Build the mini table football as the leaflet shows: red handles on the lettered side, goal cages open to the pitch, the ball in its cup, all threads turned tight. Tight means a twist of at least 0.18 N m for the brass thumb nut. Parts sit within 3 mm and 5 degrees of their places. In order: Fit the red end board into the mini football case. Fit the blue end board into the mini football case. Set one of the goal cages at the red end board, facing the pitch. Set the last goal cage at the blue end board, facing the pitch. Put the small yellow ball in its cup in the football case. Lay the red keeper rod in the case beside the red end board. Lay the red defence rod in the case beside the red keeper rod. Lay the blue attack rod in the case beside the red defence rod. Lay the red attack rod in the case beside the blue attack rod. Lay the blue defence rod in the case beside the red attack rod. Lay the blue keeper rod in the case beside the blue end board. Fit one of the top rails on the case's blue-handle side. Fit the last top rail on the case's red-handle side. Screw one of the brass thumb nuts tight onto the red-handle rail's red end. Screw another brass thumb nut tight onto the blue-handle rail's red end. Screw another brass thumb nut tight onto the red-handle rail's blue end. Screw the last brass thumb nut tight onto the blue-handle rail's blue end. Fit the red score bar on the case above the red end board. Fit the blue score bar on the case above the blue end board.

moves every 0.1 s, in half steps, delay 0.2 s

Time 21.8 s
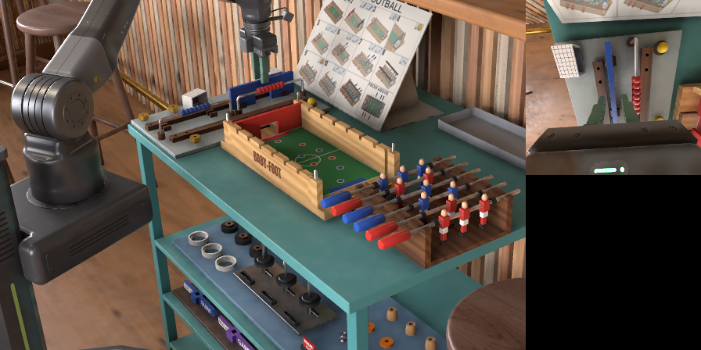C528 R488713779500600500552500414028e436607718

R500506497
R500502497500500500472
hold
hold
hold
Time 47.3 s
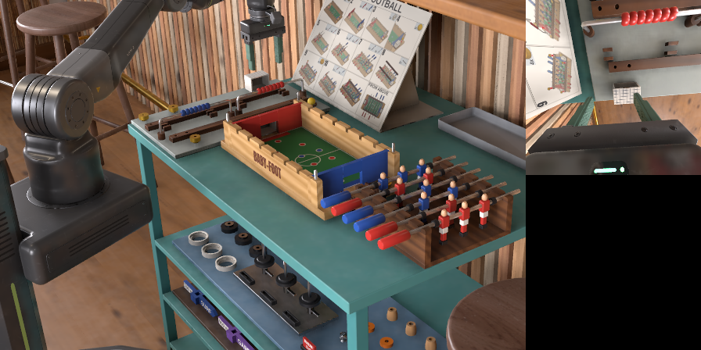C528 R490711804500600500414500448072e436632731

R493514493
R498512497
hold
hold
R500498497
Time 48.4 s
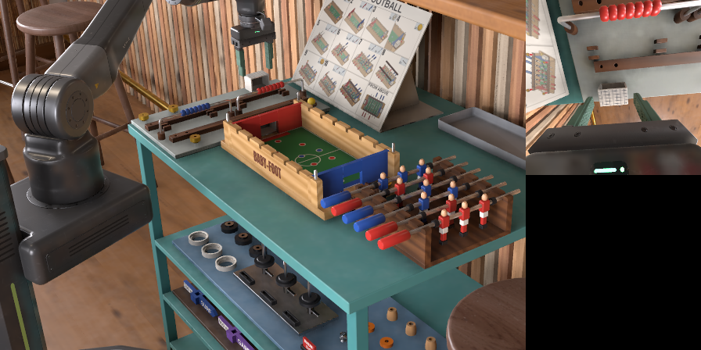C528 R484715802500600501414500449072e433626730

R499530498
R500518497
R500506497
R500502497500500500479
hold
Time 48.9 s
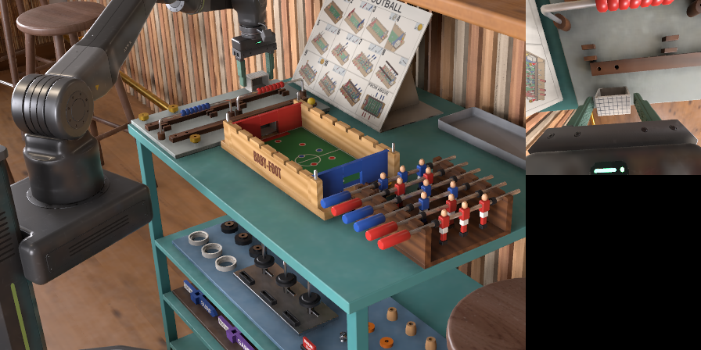C528 R484722802500600501414500449072e434629731

hold
hold
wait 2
R499496498500500500494
R499486498
R501474494
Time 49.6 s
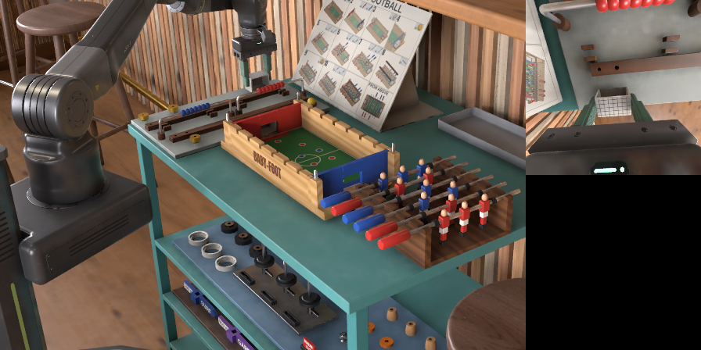C528 R484722802500600500414500449055e434630731

R506448481500490500500
R511426460500478500500
R522412431500464500500
R530414406500450500500
R536432392500440500500
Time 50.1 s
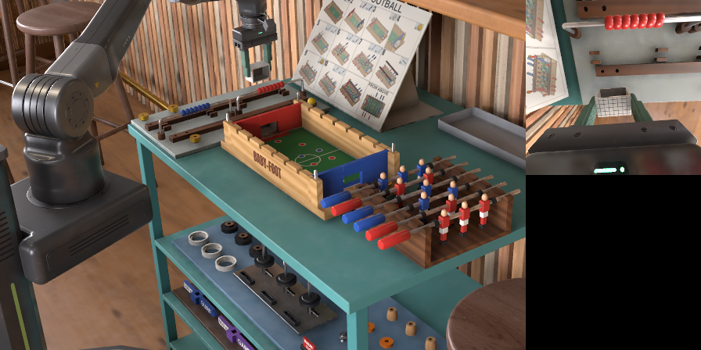C528 R486712798500600500418500442055e434621727

R536454384498436501500
R538478383498434501500
R537492386500434500500
R536498384499436498500
R536498384499436498500
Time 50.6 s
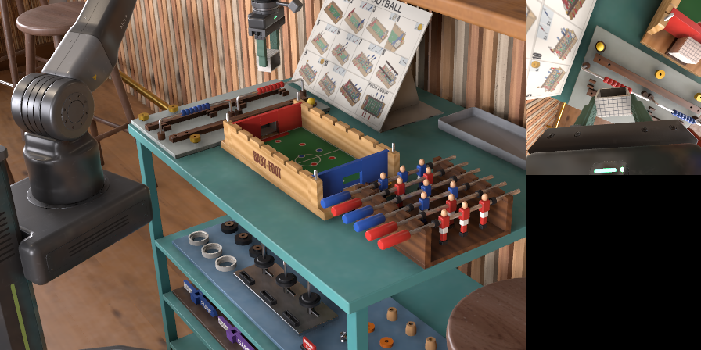C528 R496697767500600501466501406055e439595706

R536498384499434498500
R537498386498434501500
R537498386498434501500
R537498386499434498500
R536498384499436498500
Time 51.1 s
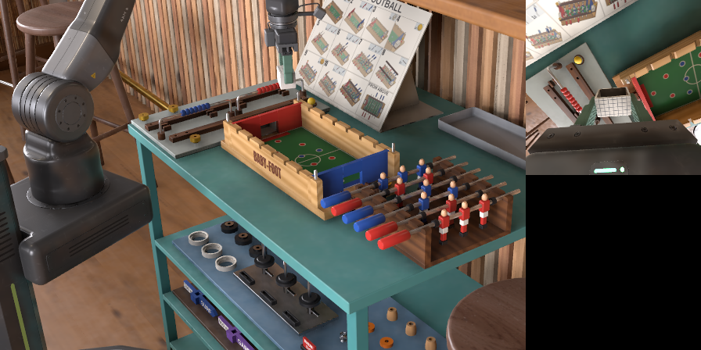C528 R505697739500600501520501402055e443587694

R536498384499436498500
R536498384500434500500
R537498386500434500500
R537500386499434498500
R536498387499434498500
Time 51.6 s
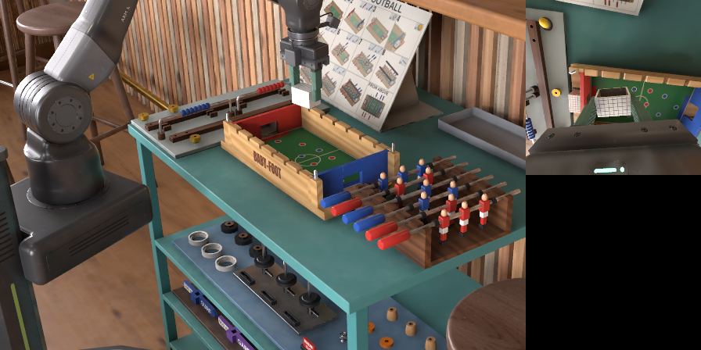C528 R516697708500600501572501431055e448582679

R535498386499434498500
R536498384499436498500
R537498386497436500500
R536498387497434500500
R534498388499434498500
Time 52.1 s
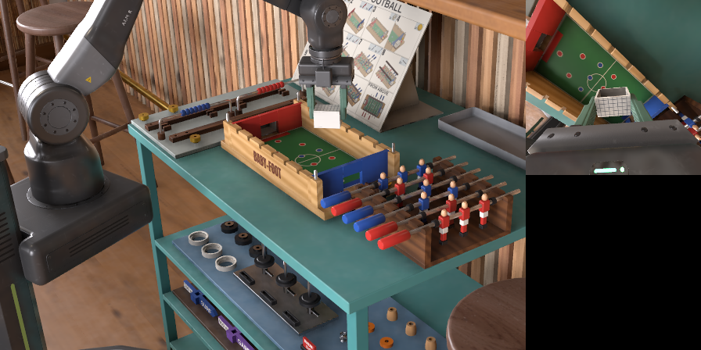C528 R528697674500600501599500490055e457581662

R534498391500436500500
R530498406500446500500
R522500426499458498500
R511506456499474498500
R503520481500488500500
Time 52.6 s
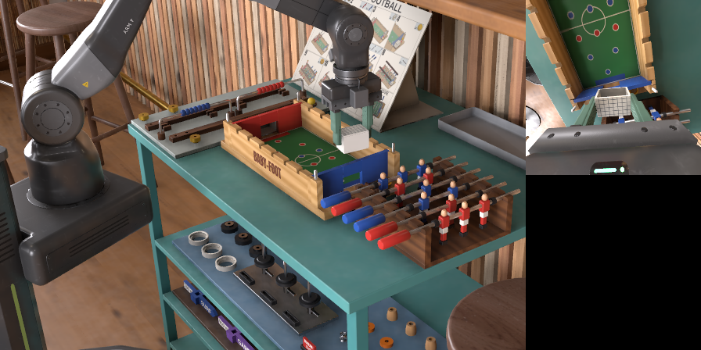C528 R537697647500600501590500544055e463583649

R501542494
R500558500
R498562501499500498500
R497558500
R496542501
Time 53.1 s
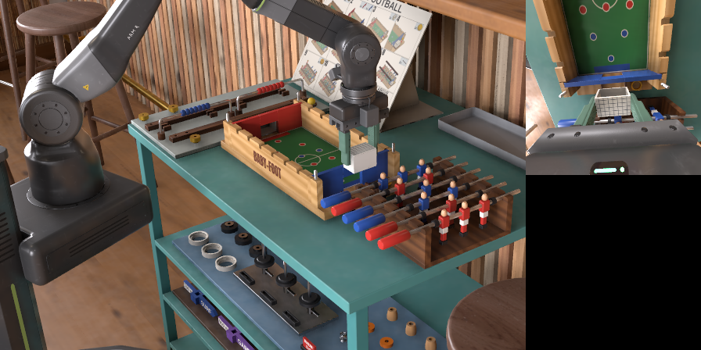C528 R539708642500600500586500551055e469589649

R497524500
R498508501
hold
hold
R497498500
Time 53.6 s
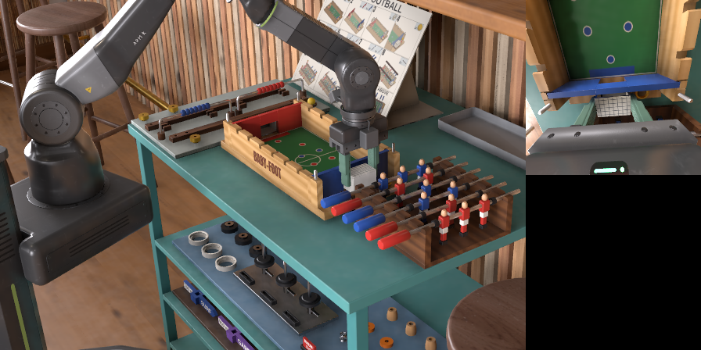C528 R538716642500600500586500552055e472593649

hold
hold
hold
R497498502
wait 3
R497498502
R495500506
R493502507
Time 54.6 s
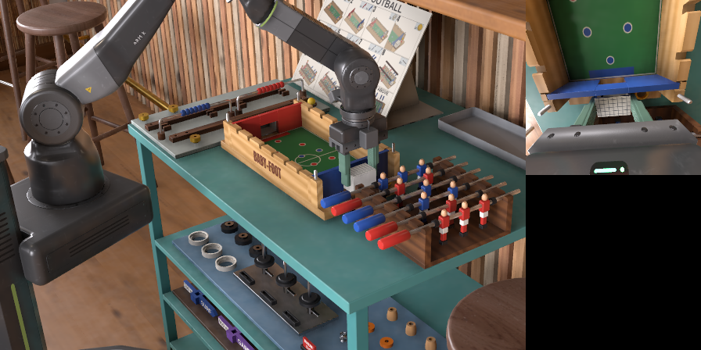C528 R538716643500600500586500552055e472592650

R495504503
R497504502
R497506500
R497508500
R497506500
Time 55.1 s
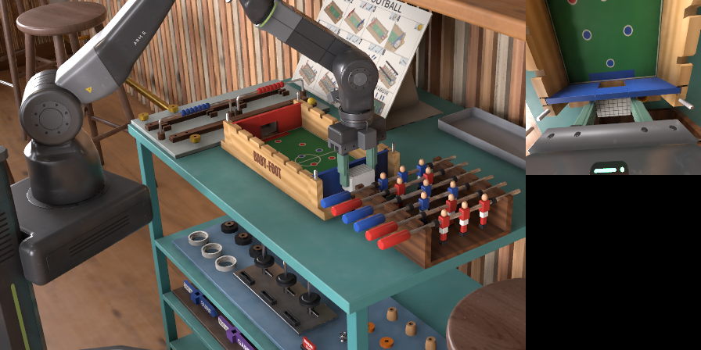C528 R538717644500600500586500552055e472593650

R497504500
R497504500
R497504500
R498502501
R498502501
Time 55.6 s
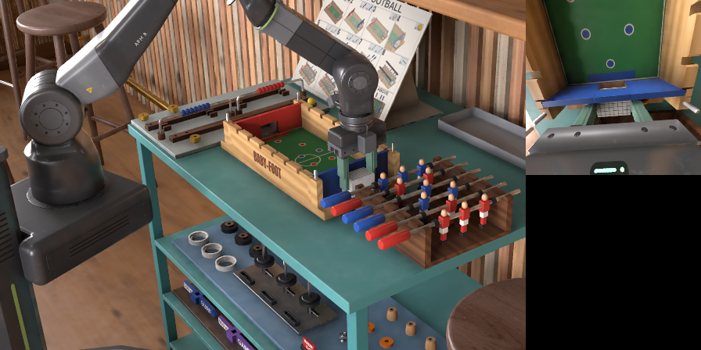C528 R538719644500600500586500552055e473594650

hold
hold
R497500500500500500512
hold
hold
hold
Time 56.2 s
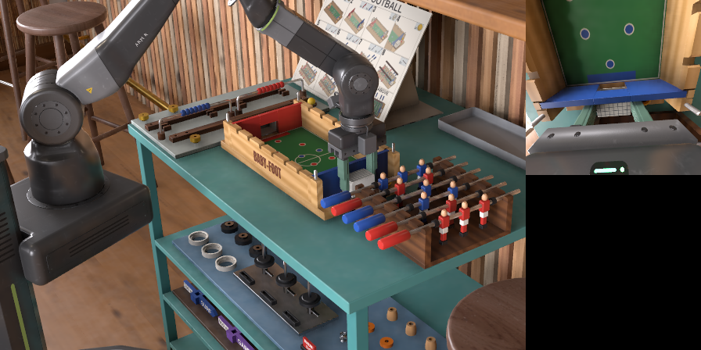C528 R538720644500600500586500552055e473594651

R497494500
R497484500
R497470500
R499446498
R498428501500500500464
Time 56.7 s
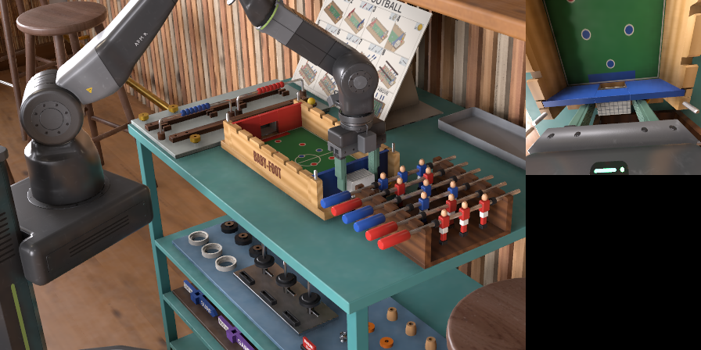C528 R538718644500600500586500552067e473594650

R497428502
R497442509
R495466528
R491486553
R485496584
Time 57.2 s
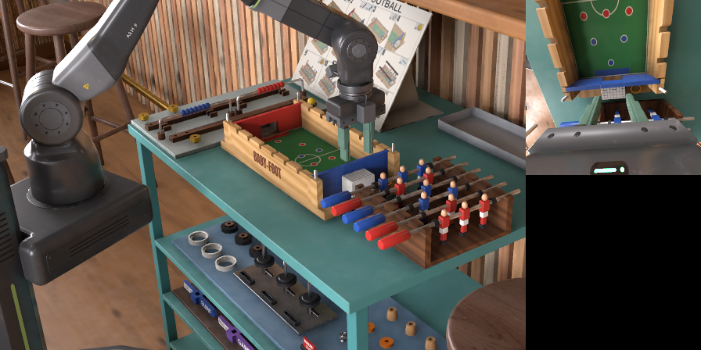C528 R537702645500600500586500551035e465586650

R482498607
R481498616
R480498619
R480498619
R480498619
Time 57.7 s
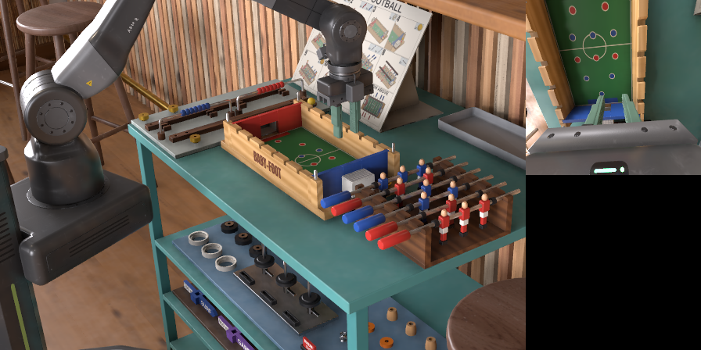C528 R534702671500600499586500552031e462585661

R479500617
R479500620
R479498620
R480496619
R480498619
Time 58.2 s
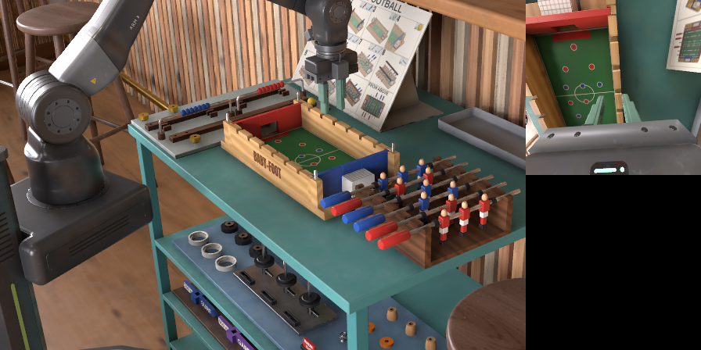C528 R529702703500600499586500551031e458588677

R480500619
R479500617
R480500619
R480506619
R481518616
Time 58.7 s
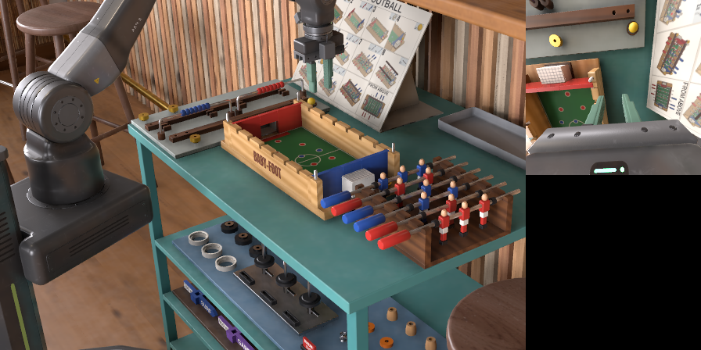C528 R524702736500600499586500551031e455596693

R482538607
R485554594
R490562566
R494558536
R496540512
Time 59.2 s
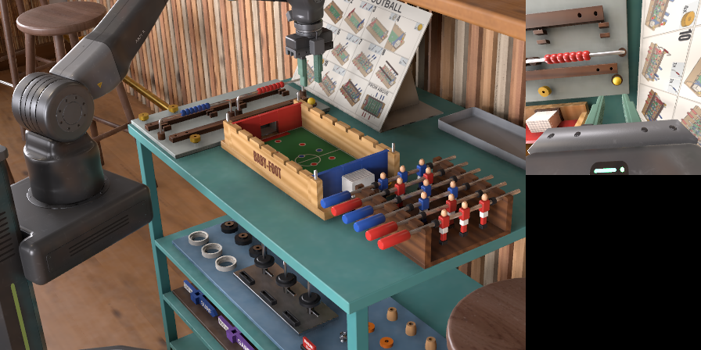C528 R519711764500600499586501552031e453613710

R497522502
R499508498
hold
hold
hold
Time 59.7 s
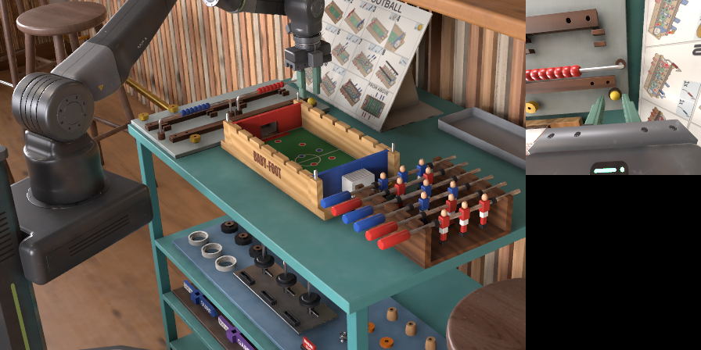C528 R519719767500600500586500552031e454620714

hold
hold
R500498497
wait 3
R500510500
R501522502502500499500
R501524502
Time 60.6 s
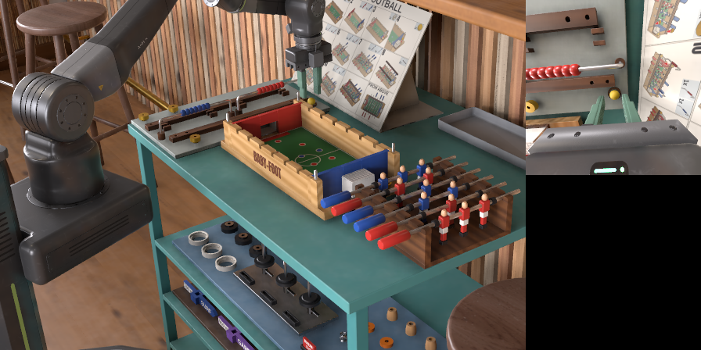C528 R519719767500600500586500552031e454620714

R500518500
R500510500
R499504498500500500484
hold
hold
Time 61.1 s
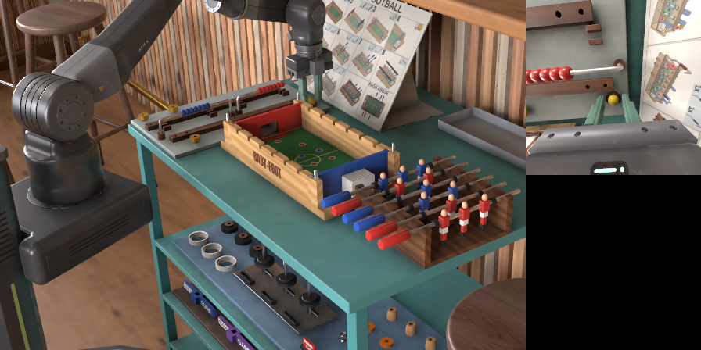C528 R519725768500600500586499552031e455623715

hold
hold
hold
hold
R497488500500500500496
R499476498
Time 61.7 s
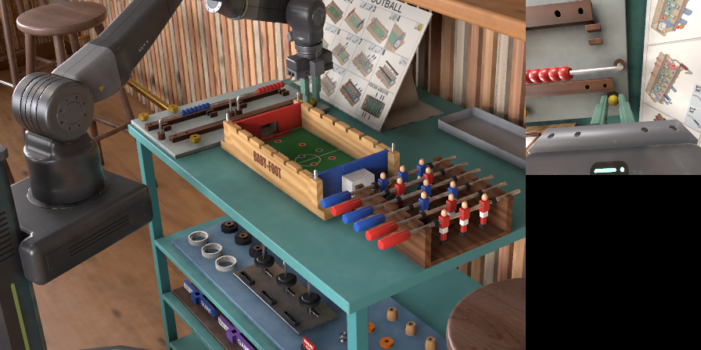C528 R519725768500600500586500552019e455623715

R500452490
R506432477
R513418449
R519420423
R525436402
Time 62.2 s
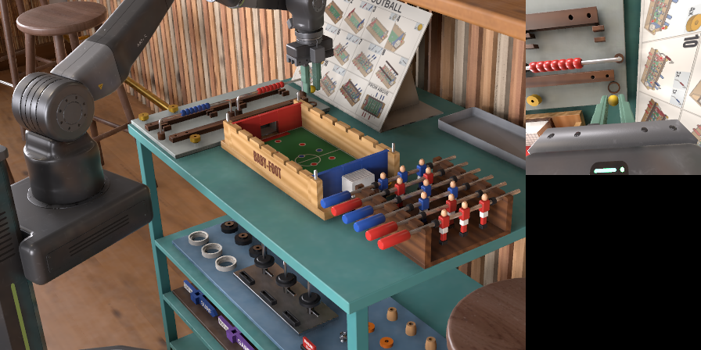C528 R521711762500600500586499552019e454613710

R528458393
R530480389
R530492389
R527498388
R527498388
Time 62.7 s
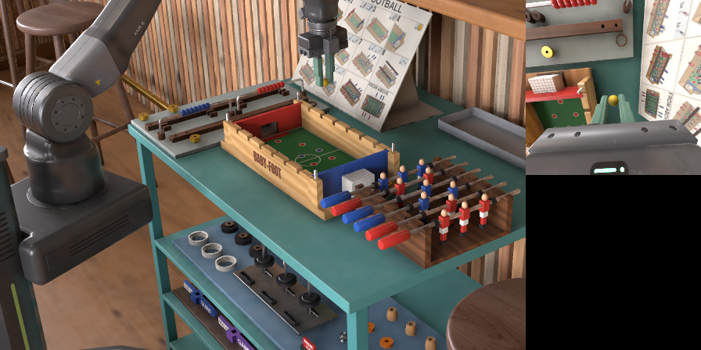C528 R528702737500600501586500552019e456601697

R529498387
R530500389
R528498390
R527498388
R527498388
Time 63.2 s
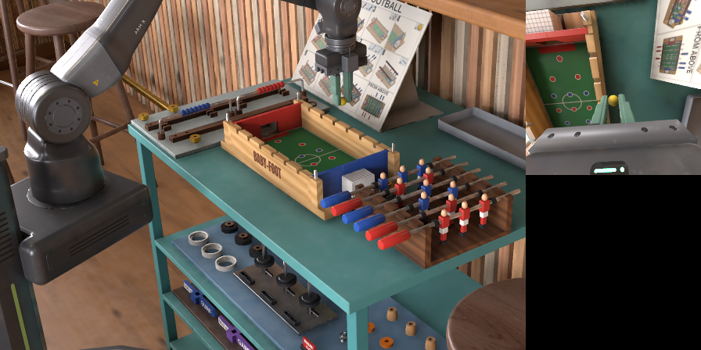C528 R536702707500600501586500552019e461594682

R528498390
R528498390
R528498390
R527498388
R526498391
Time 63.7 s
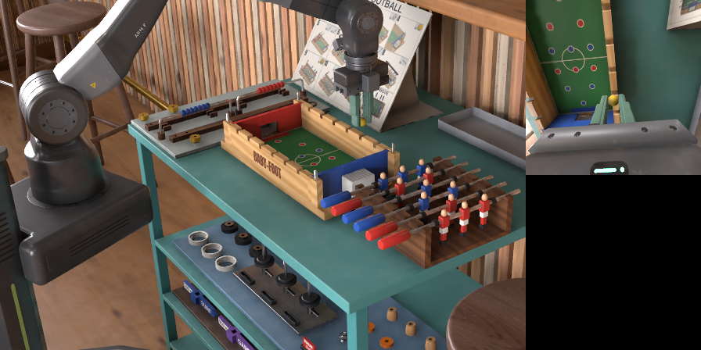C528 R544702677500600501586500552019e467592667

R525498402
R520500417
R513508445
R505520472
R499538491
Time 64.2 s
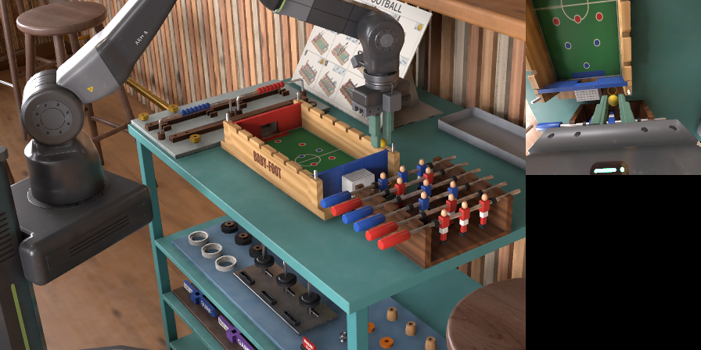C528 R551702652500600501586500552019e472594654

R498554497
R497560500
R498556501
R498538501
R498520501
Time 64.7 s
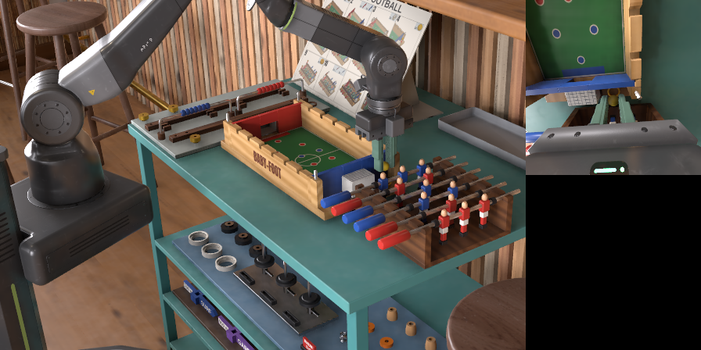C528 R552716649500600500586500552019e478601653

R497506500
hold
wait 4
R497498502
hold
hold
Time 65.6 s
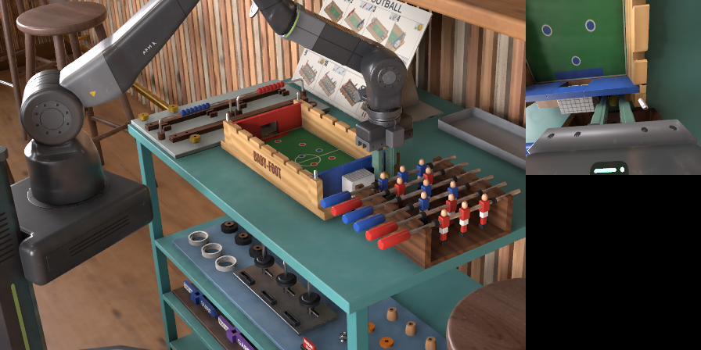C528 R552719649500600500586500552019e479603653

hold
hold
R499502498498498501500
R499504498
R500504500
R498502501
